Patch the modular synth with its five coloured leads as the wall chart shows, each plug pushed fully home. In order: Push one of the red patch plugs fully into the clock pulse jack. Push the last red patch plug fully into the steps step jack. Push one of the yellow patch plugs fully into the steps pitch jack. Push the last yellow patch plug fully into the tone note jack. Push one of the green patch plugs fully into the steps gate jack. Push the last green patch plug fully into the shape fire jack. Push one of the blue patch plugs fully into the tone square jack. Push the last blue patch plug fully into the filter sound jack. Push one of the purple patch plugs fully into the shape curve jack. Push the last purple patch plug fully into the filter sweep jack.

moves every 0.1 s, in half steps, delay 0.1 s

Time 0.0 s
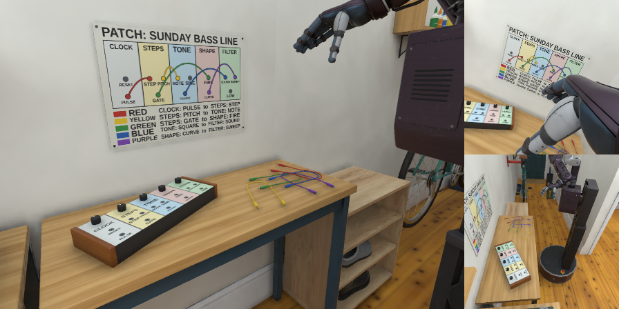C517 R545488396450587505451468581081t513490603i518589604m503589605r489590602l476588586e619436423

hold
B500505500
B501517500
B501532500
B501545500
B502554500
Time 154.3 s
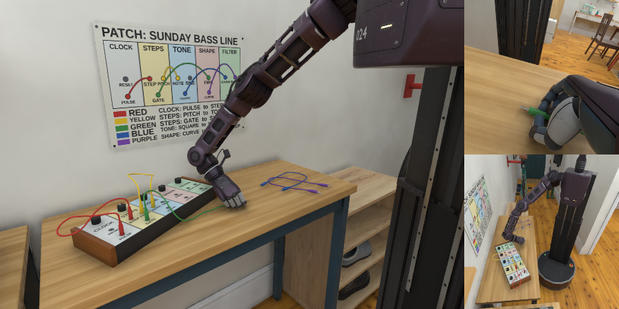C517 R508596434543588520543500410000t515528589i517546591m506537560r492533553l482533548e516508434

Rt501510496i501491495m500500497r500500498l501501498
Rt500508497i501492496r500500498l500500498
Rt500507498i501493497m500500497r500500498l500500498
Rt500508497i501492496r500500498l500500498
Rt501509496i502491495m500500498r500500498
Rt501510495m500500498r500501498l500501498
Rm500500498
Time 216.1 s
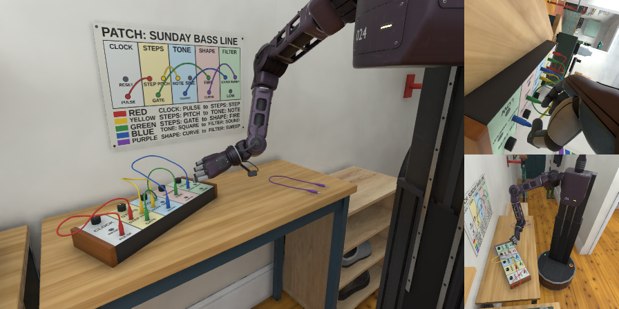C517 R477571435425553540453500412011t514523590i514556592m505536562r492534555l482533548e535485463

R540452494477500457500
R534456496474500455500
R535464500474500454500
R539470505476502453500
R544478514476502453500
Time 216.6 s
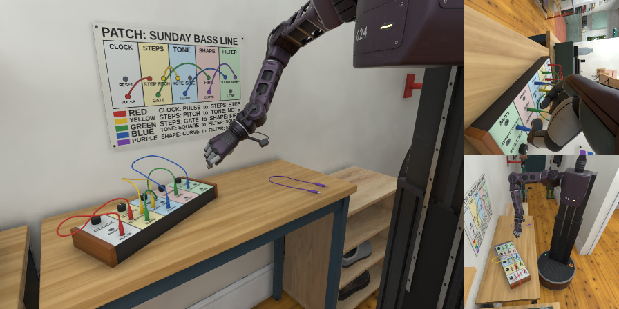C517 R488562435453584526452501412011t514523590i514556592m505536562r492534556l482533550e547470471

R547488519474502454500
R552500526474502454500
R555508532476502455500
R559518539475502457500
R566526545475502459500
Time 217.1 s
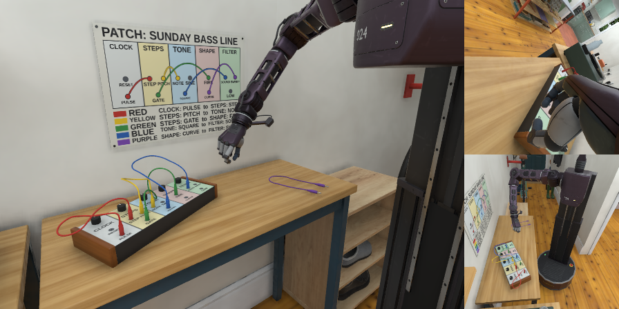C517 R503564442490599506451500413011t514523590i514556592m505536562r492534556l482533550e554466472

R573532549477504459500
R579532548478504461500
R589532547478504463500
R600530541482504468500
R612526533486506473500
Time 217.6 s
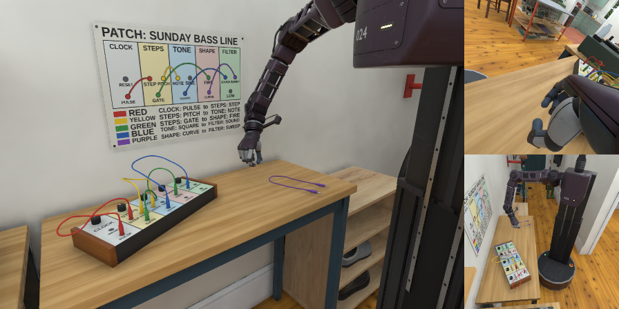C517 R526572453523596486448500415011t514523590i514556592m505536562r492534556l482533550e552470472

R620520525488506481500
R622520516491508484500
R613528508494508487500
R589538499494506487500
R561542494492502488500
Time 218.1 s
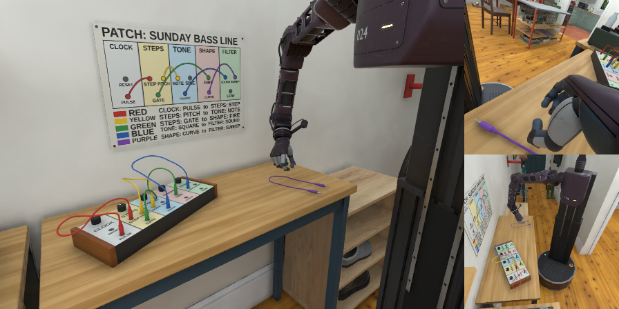C517 R554578457534591476442500418011t514523590i514556592m505536562r492534556l482533550e553476471

R533538492493502492500
R515526494496500495500
R505512494
R501502496501500498500
hold
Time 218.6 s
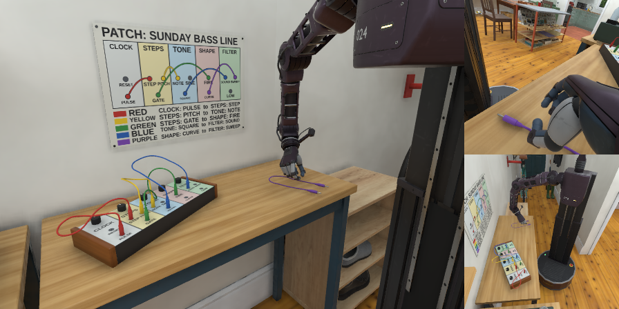C517 R559584456538588472442500419011t514523590i514556592m505536562r492534556l482533550e552484468

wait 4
R498498499
hold
hold
hold
R510508493
R521516485
R529528479
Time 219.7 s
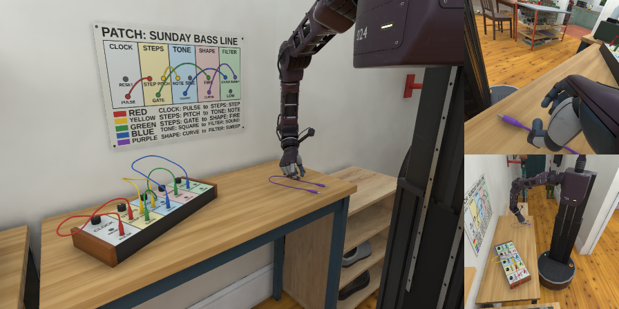C517 R560585455539588473442500419011t514523590i514556592m505536562r492534556l482533550e552485468

R533536478
R530540481
R521536487
R510526491
R505516494
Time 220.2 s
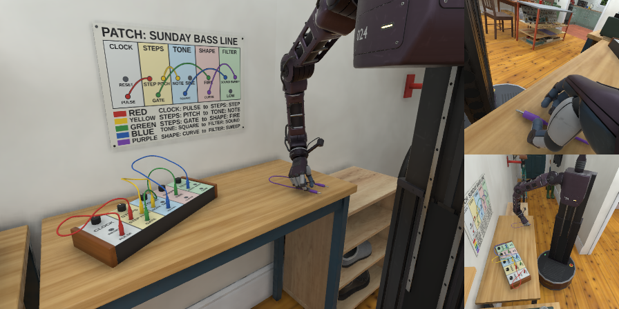C517 R567594451539588472442500419011t514523590i514556592m505536562r492534556l482533550e554495464

hold
hold
hold
R499500498t500505500i500495500
R499502498
Ri501495500
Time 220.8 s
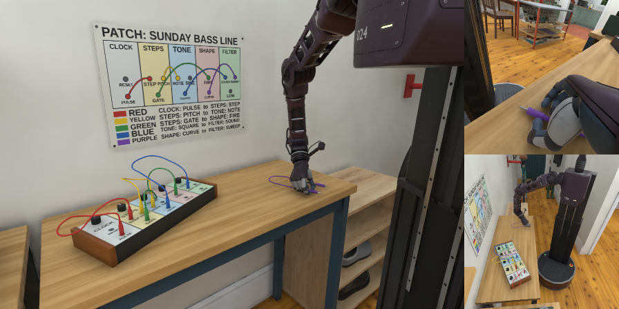C517 R568595451538588473442500419010t514524591i514555592m505536562r492534556l482533550e554496464

Ri501495500
Ri501495500
Rt499496500i500495500
Ri500495500
Rt500501499i500498499
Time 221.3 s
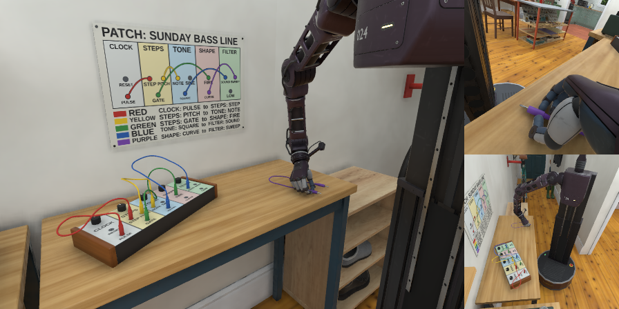C517 R568596451538588473442500419003t515526590i515547592m505536562r492534556l482533550e554496463

Rt501507498i501495497m500500498r500500498l500500499
R499500498t501512495i502492494m500500497l500500498
Rt501509497i502493496r500500497
R499496496t500503499i500497498m500500497l500500498
R499490498r500500498l500500498
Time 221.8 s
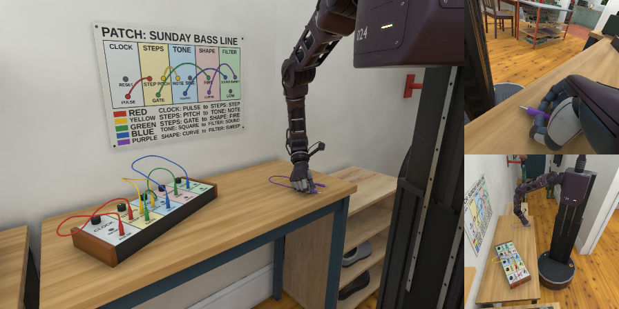C517 R567596451538588473442500419000t515528590i518545591m505536559r492534553l482533548e554496464

R499480498i499497498m500500497r500500498
R499468498t501505498i501495498r499500498l500501498
R499452498
R499440498m500500498r500500498l500501498
R498442499t501506498m500500498r500501498
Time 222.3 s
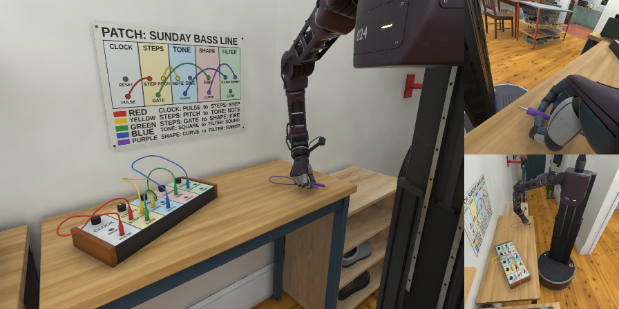C517 R568590451538588473442500419000t515528590i516545591m505536556r491534551l482534545e554489467

R499454498t501507497i501494497r500501498l500501498
R499472498t500506498i500495498m500501498r500501498
Rt500505498i500496498
Rm500501499r500501499
R499498496t501505498
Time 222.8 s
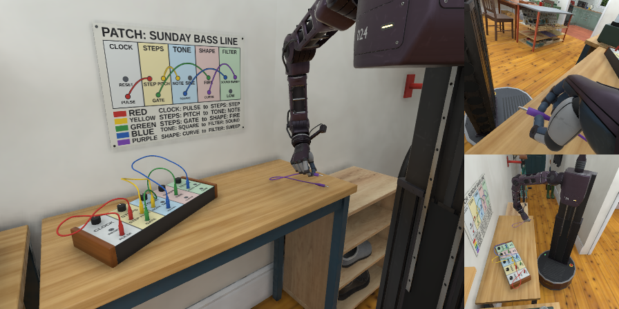C517 R567580451538588473442500419001t514528590i516545592m505537553r492535548l482535543e556478471

hold
hold
R491494498501498502500
R482486497504496505500
R464472492507494510500
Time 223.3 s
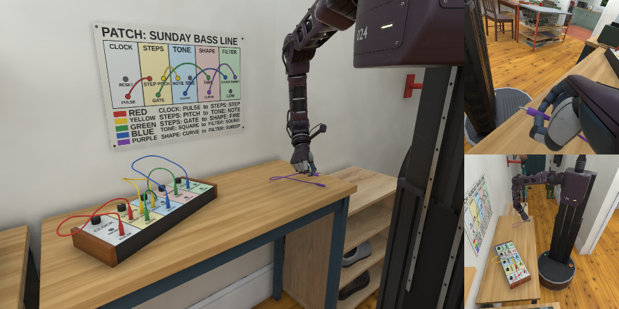C517 R566579451538589473442500418001t515528590i516545592m505537553r492536547l482535543e556476471

R447460489511492516500
R430454483513488521500
R422456477513486523500i501495497
R416460471514484525500
R413466467515484529500t501506498
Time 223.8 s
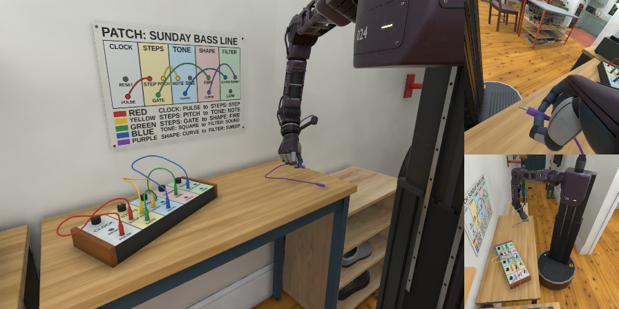C517 R551570448525596486451500413001t515528590i516545592m505537553r492536547l482535543e560463473

R414474465515484529500t501507497i501493496
R414480463513484530500t501508496
R413484461512484532500t501507497
R413488459512484532500t501508496
R415490459512486532500t501509496i502491495
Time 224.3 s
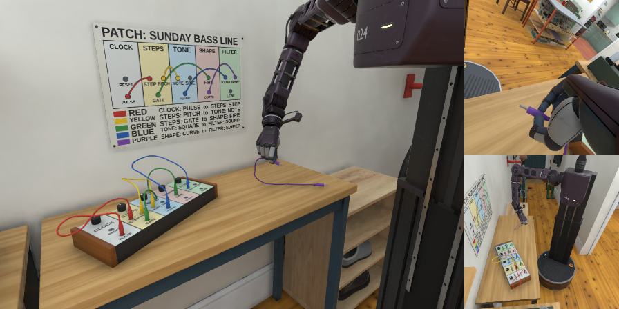C517 R528564440500600500464500407000t515528590i516545592m505537553r492536547l482535543e559461473

R415490459512488532500t501510495i502490494
R413490459510492533500t501509496i502491495
R411490460510494533500t501508496i502492495
R410492458510496533500t500507497i501494496
R410492458510496535500t500506497r500501499
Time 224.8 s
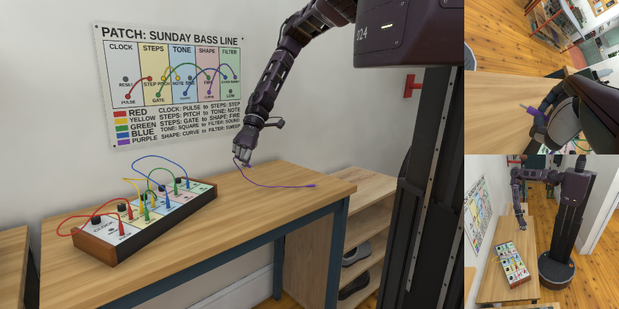C517 R505562430472596508472500404000t515528590i516545592m505537553r492536547l482535543e553468472

R413492461511498536500t500505498i500495497
R414492465511500538500t500506497i501494496e459530487
R419496472512502540500t501507497i502493496e464536486
R420498478513502544500t501509496i502492495e468538484
R432504489514502546500t501510495i502491494
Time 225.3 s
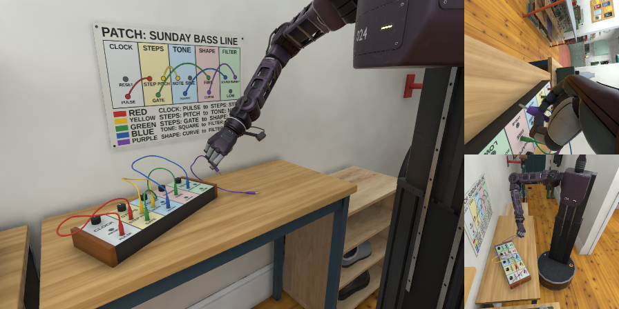C517 R482561423442580516473500404001t515528590i517545592m505537553r492537547l482535543e544477469

R436504496514502548500t501511494i499490493
R447512503514502546500
R456520505513502542500t502512494i502489493
R468530503510502533500
R475532501507502525500
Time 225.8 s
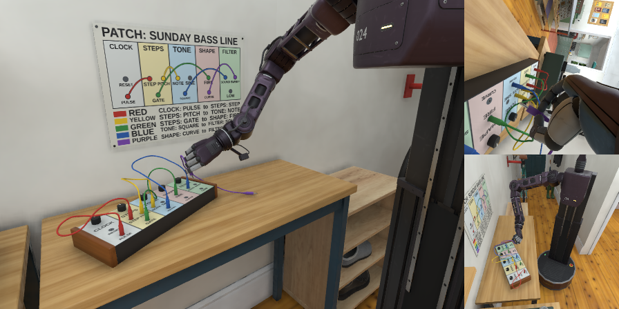C517 R467563423417550525471500404000t515528590i516545592m505537553r492537547l482535543e539489463

R485528500506500515500
R496520499504500507500t501508496i502492495
R499512498t501505498i501494497
hold
hold
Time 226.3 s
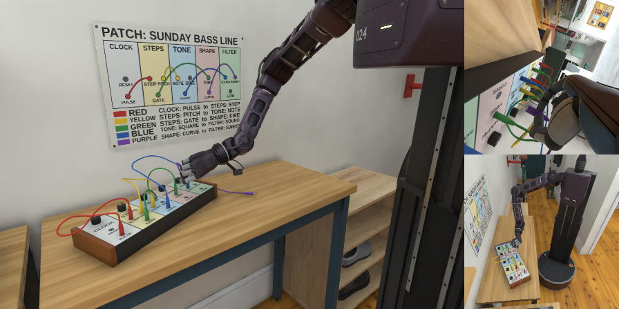C517 R464568424413541526471500404000t515528590i517545592m505537553r492537547l482535543e538494460

R502498499
hold
hold
hold
R501502498502500501500
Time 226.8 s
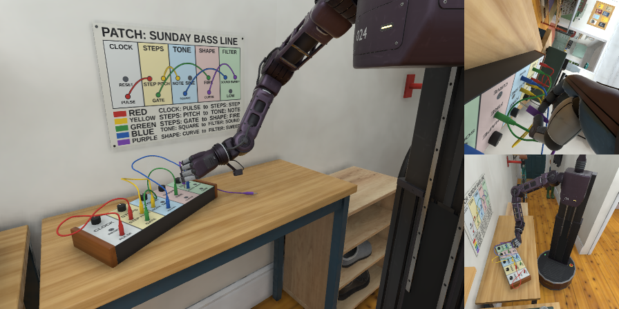C517 R464568424413541527471500404001t515528591i516545592m505537553r492537547l482535543e538494460

R501506498
R502514499507500502500
R502518499509500502500
R504518499509500502500
R503514497507500502500
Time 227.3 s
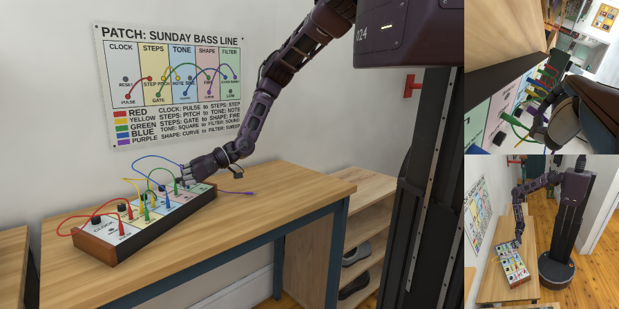C517 R464571424412539529471505404001t515528591i516545592m505537553r492537547l482535543e537496459

R501510498505500503500
R499506498
R501502498502500499500
R502500499
hold
